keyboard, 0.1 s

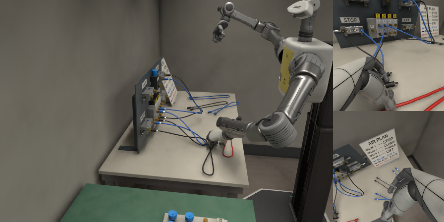R 357 295 2023, 0 66 -75, -52 64 56, 12, tips 16 31 122, 18 71 124, 7 47 80, -11 44 71. L 270 750 1403, 17 83 53, 95 1 -33, 12, tips 16 -31 122, 18 -71 124, 7 -47 80, -11 -44 72. Base. Camera 759, 0 37 93, 100 0 0

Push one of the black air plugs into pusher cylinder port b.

R> x1 L> f2
